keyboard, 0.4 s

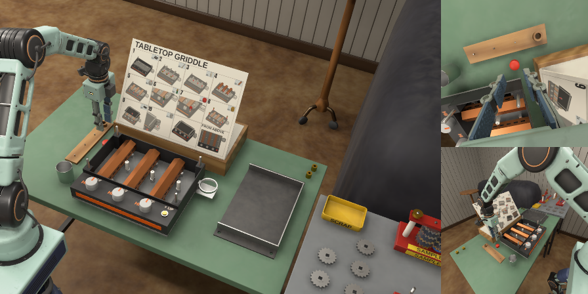R -315 1122 1240, 0 100 -1, 40 1 92, 39. Base. Camera 1241, 5 70 71, 100 -8 0

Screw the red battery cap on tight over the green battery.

> a1 f37 w1
